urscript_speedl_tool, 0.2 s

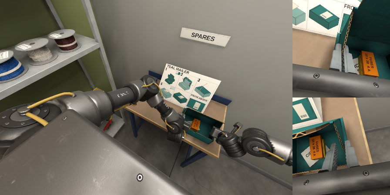R 431 623 258, 35 73 59, 86 0 -51, 17. L 253 651 379, 48 38 79, 86 0 -52, 2. Base. Camera 771, 0 77 64, 100 0 0

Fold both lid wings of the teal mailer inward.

speedl(in_tool([-0.015, 0.018, -0.166, 0.19, -0.07, -0.30]), a=5) # right
rq_move(215) # right
speedl(in_tool([0.000, 0.000, 0.000, 0.00, 0.00, 0.00]), a=5) # left
rq_move(248) # left
set_base([0.000, 0.000, 0.00])
